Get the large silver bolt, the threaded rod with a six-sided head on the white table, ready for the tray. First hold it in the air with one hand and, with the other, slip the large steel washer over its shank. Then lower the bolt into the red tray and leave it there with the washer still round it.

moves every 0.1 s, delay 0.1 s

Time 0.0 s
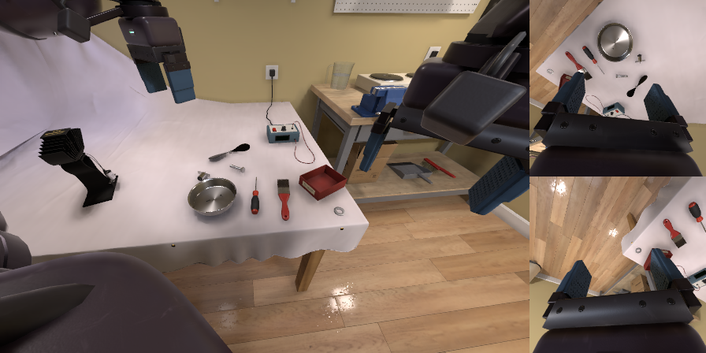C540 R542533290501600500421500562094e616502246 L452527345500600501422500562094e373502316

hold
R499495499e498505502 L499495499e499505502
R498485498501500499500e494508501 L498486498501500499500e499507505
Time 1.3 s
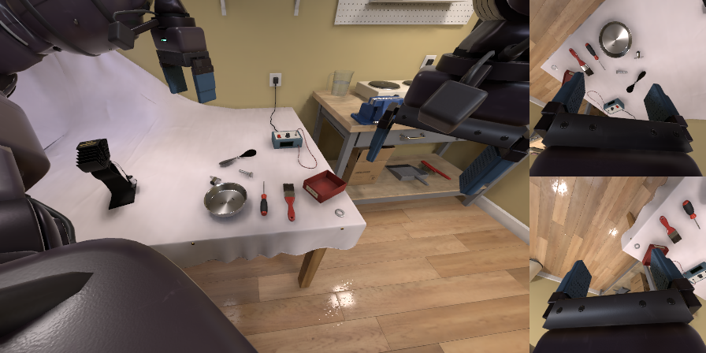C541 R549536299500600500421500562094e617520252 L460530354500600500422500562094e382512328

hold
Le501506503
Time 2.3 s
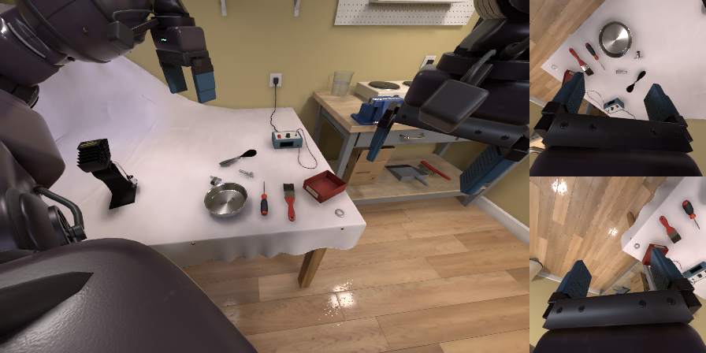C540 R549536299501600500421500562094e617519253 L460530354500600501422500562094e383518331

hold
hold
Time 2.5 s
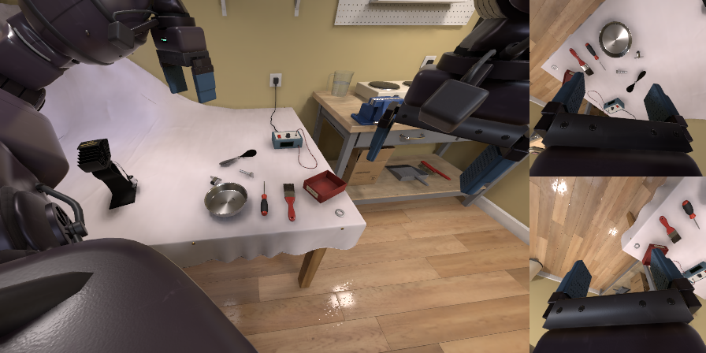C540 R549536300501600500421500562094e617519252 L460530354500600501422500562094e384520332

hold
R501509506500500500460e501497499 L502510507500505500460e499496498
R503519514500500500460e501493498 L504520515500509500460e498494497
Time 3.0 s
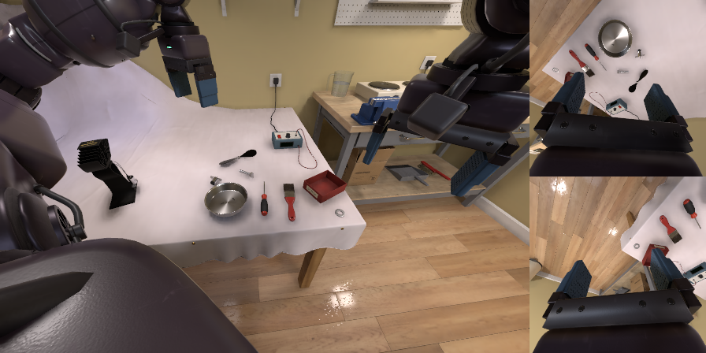C540 R550540302501600500422500562094e617518252 L461534357500600500426500567094e384518331

R508538529502500499469e496513507 L507535527500518500460
R508541531502500499500e494521509 L508534526500519499500
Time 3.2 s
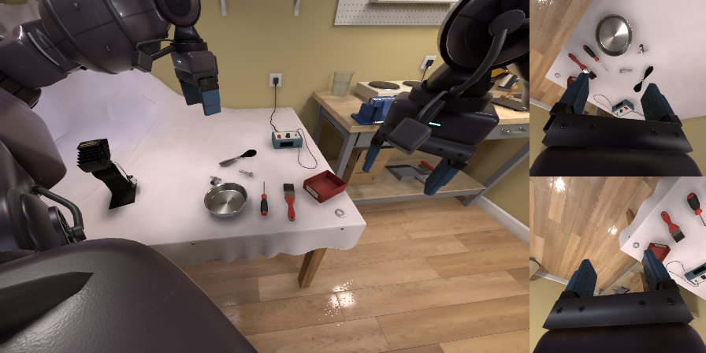C540 R551547308502600501422501562067e617517252 L462541362500600500435500576075e384517331

R509542531502500499500e493522510 L508533525500520499500
R508542531502500499500 L507532525500520499500
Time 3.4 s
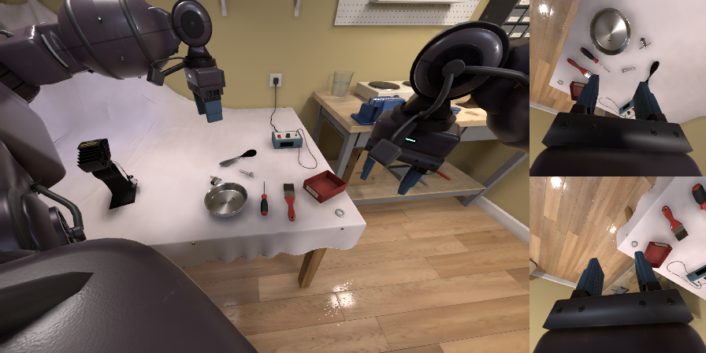C540 R553553312502600502422501562050e615522254 L463546367500600500442500582054e385514332

R508542531502500499500 L507531524501519499500
R508542531502500499500 L507530524501519499500e534446500
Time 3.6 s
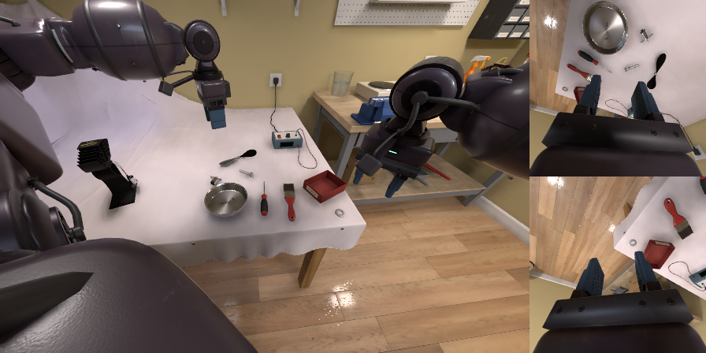C540 R555564321503600503422500562050e614526257 L465555373500600499458501591050e389506332

R508542531502500498500 L506530524501519500500e540457505
R507543531502500498500 L507531524500520500500e539475510
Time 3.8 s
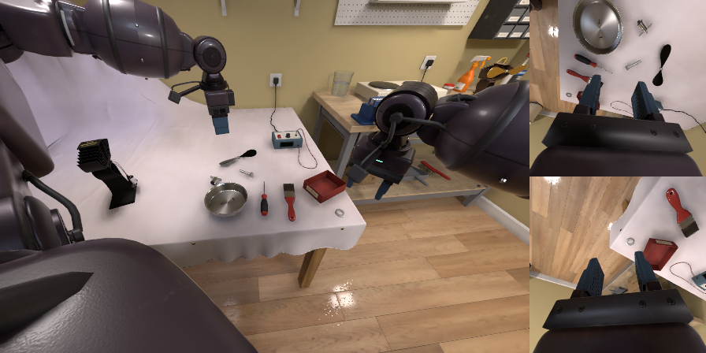C540 R556571326503600503422500562050e611531259 L466560377500600500468500595050e395494332

R507542530503500499500 L507532525500520499500e538488514
R508545528502500499500 L508533525500520499500
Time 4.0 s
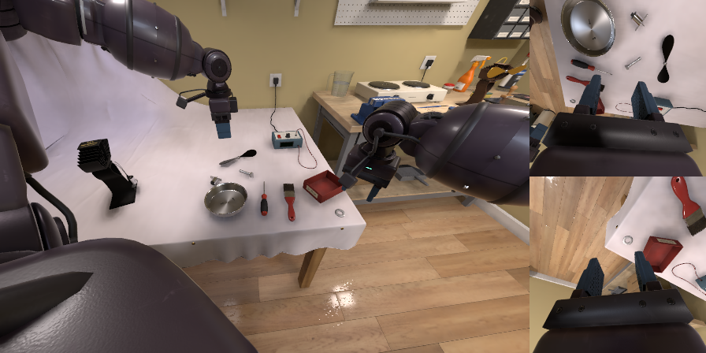C540 R558582334505600505422501562050e608535262 L467568383500600500485500599050e404489334

R508545525502500499500 L508531524501520499500
R506545522502499499500 L507532523501520499500
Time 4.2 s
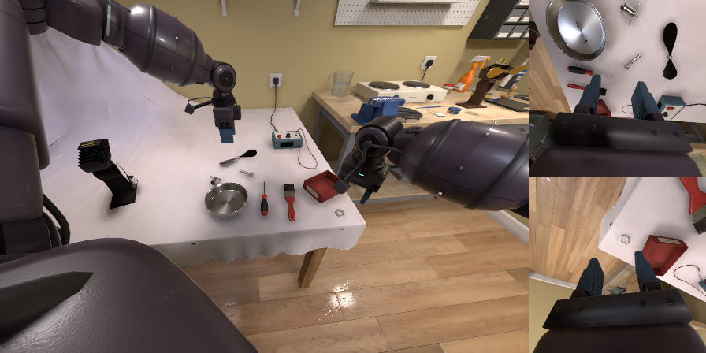C540 R560591340505600506422500562050e605540264 L468575388500600499500501600050e411488337

R505541516 L507533523500519499500
R505537511501500499500 L509536523500519500500
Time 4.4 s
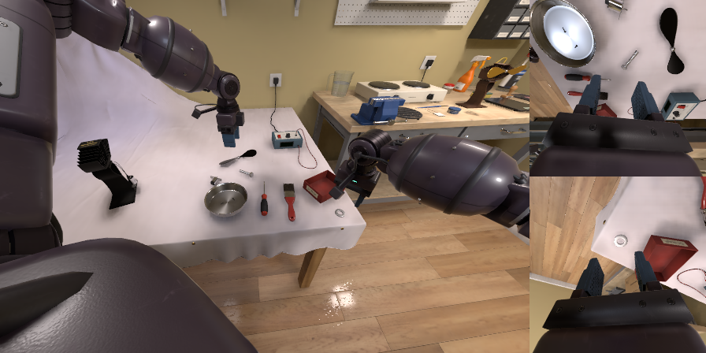C540 R561600345506600507422500562050e601545266 L470581393500600500514500599050e418489340

R503529506 L509539522501520500500
R501520503 L509541520501519499500
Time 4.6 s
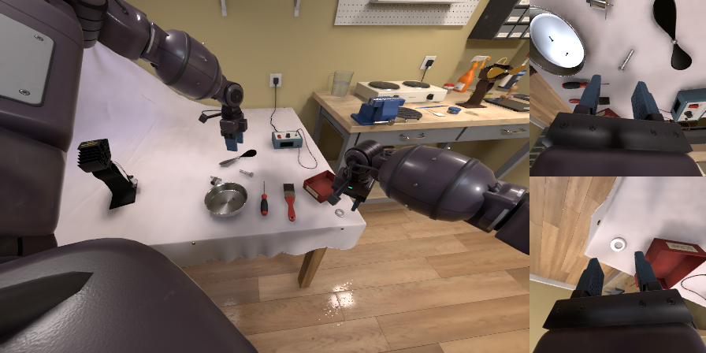C540 R562608347506600507422500562050e599549267 L471589398500600499528501596050e425493344

R501509502 L509541515500516499500
L510539508500513500500
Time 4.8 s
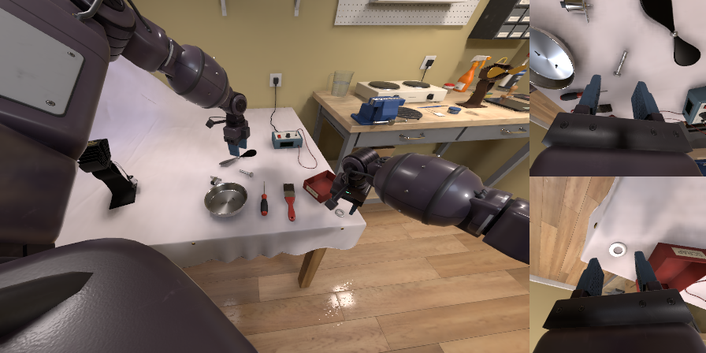C540 R562612348507600507422501562050e597551267 L473595401499600500538500592050e431499347

R500501500 L508531502501508500500
L506522499
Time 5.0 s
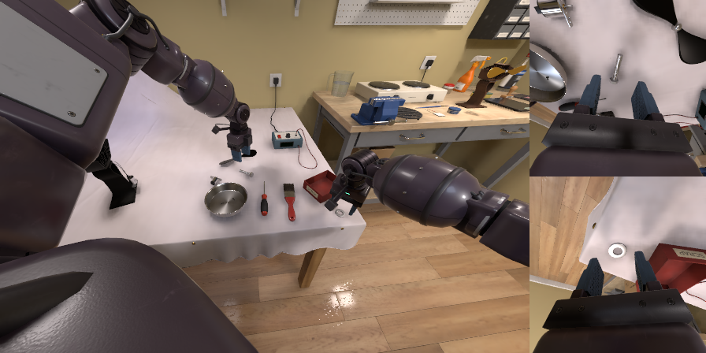C540 R563614348507599508422500562050e597551267 L475606404499600499550501587050e436505350

L503511499
hold
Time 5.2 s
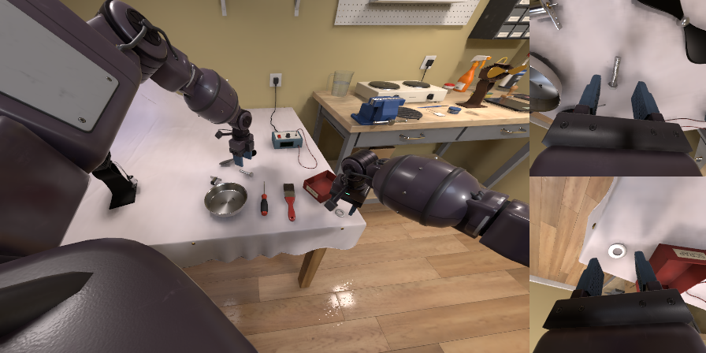C540 R563614348507599508422500562050e597551267 L476611404499600500552500585050e438508350

hold
hold
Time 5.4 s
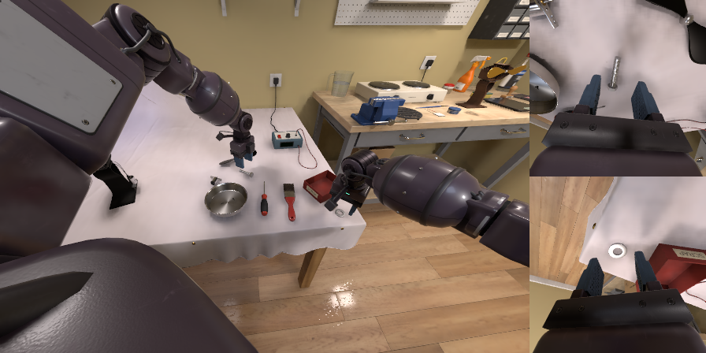C540 R563614348507599508422500562050e597552267 L477612404500600500552500585050e439508351

R500501500 L500501499
R499510499500500501500e505505503 L499510499499500500500e494511504
R499521498499500501500e511513507 L499521499498500501500e488523509
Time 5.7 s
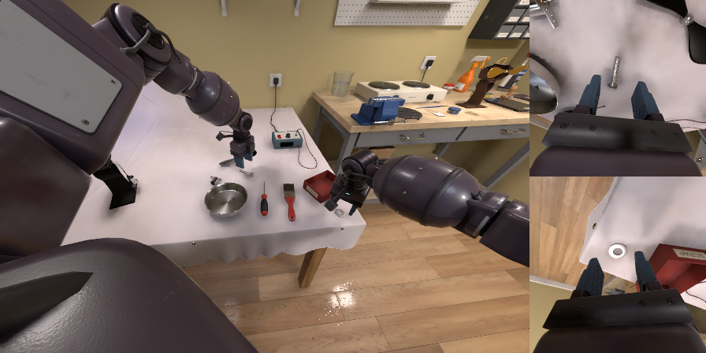C540 R563614348507599508422500562050e597552267 L477612404500600500552500585050e439508351

R499527499e517520510 L498526500e485526512
R501518502e518516511 L501518502e485518510
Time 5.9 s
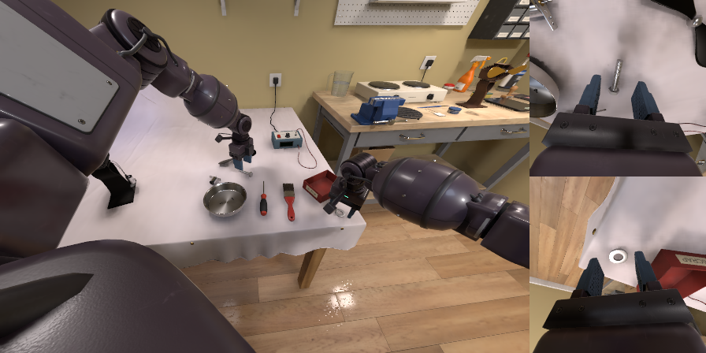C540 R561616346506600507422500562050e598552267 L475614402499600499552502585050e436511351

R502502502e514505507 L502503502502500499500e487508505
R499499499501500499500 L498504497499500501500e507504501
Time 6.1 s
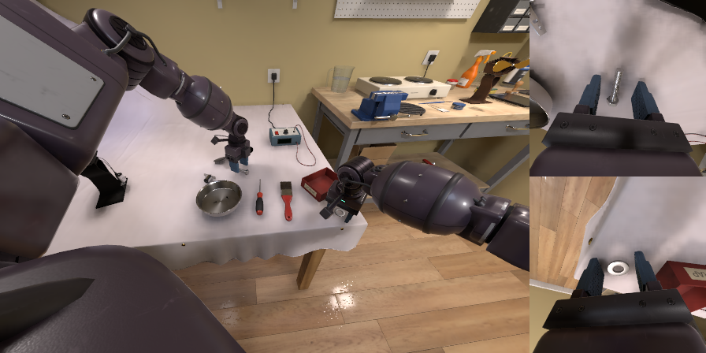C541 R558615342505600506422500562050e598550264 L472612398499600499552502585050e428508348

L494531493495500504500
hold
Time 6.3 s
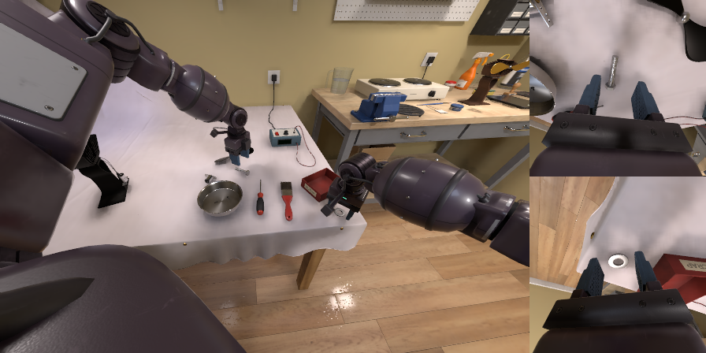C540 R559614344506599508422500562050e599550267 L474608401501600501552498585050e430508351

L502497503
hold
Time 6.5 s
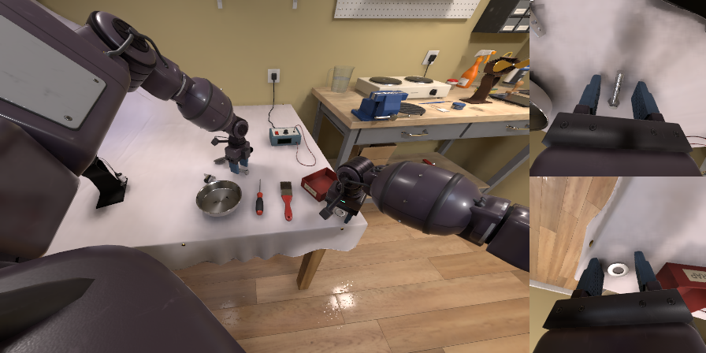C541 R557616342504600505421500562050e598551265 L472615398498600498552503585050e430510349

hold
hold
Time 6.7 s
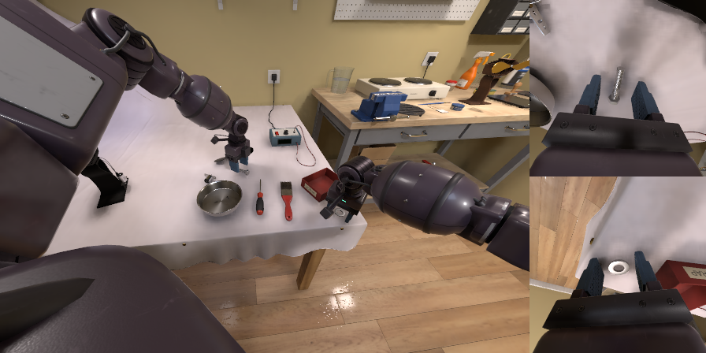C540 R559616343505600507422500562050e598551266 L472613399498600499552502585050e431510350

R500499500500500500500
hold
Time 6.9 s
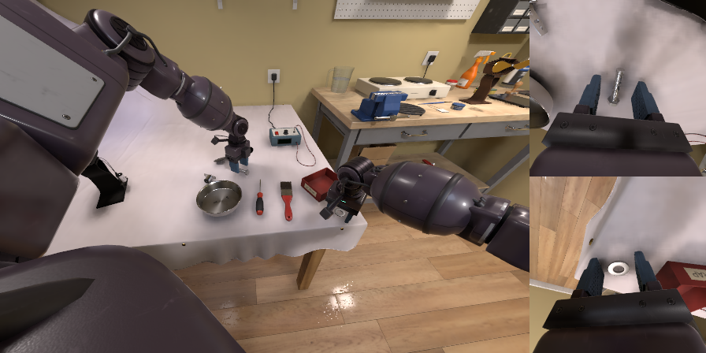C540 R558616342505600506422500562050e598551265 L472614398498600498552503585050e431510350

hold
R504498506501500499495 L507503495500500500486
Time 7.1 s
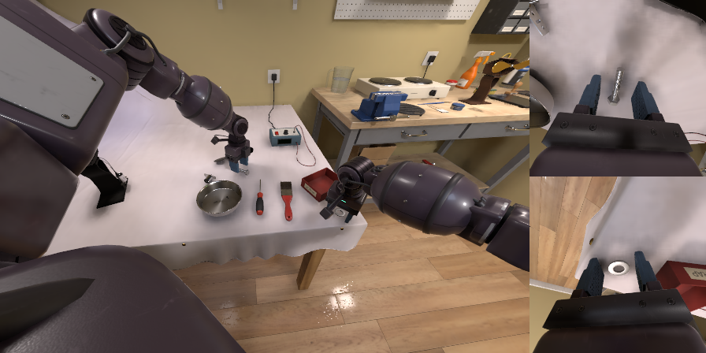C540 R558616343505600506422500562050e598551266 L472614399498600498552502585050e431510350

R509497511502500499500 L515505491501500499500
R509498511502501499500 L520506488
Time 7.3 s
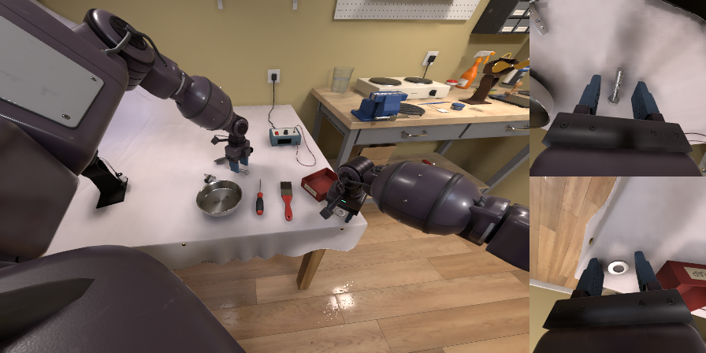C540 R559616343506600507422500562050e598551266 L473614398498600498552503585050e431510350

R506502507 L519508487501500499500
R503502504501500499500 L514508490
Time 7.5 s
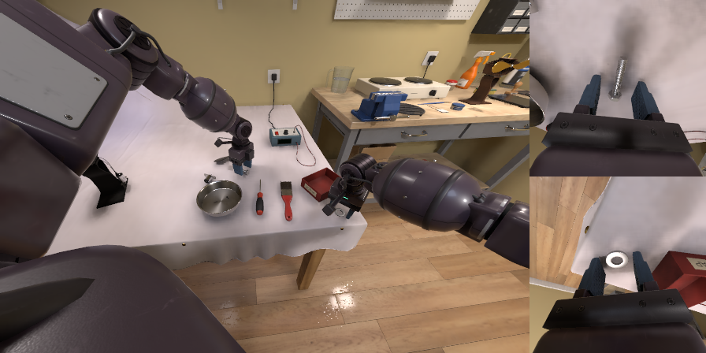C540 R561615346506599508422500563045e597550266 L477615395499600499552501585050e433510350

L508507494
L504504497
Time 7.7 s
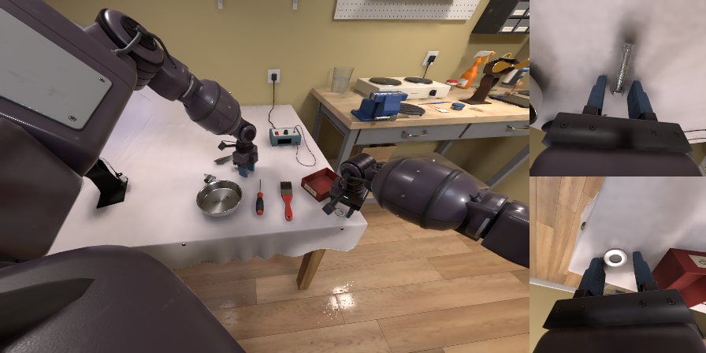C540 R562616347507599509422500563045e596551267 L480617393500600500552500585036e435510350

hold
hold
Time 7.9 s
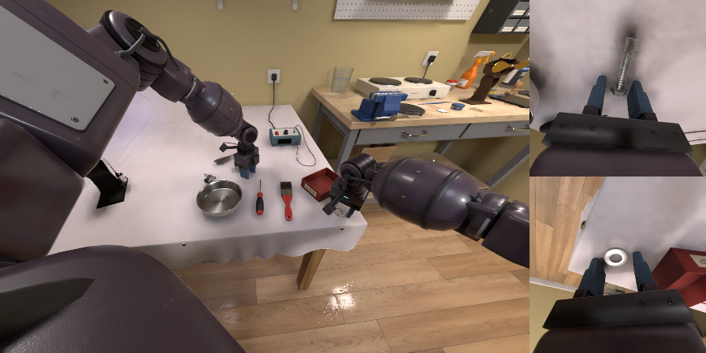C540 R562616347507599509422500563045e597550267 L481618392500600500552501585036e436510350

hold
R500502500
R500503500
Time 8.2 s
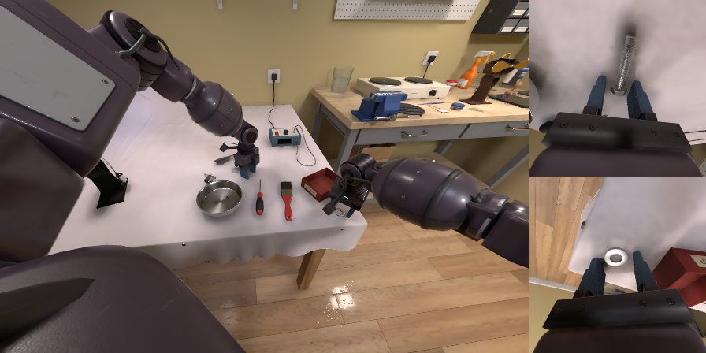C540 R562616347507599509422500563045e597551267 L482618392500600500552500585036e436511350

hold
R500502500
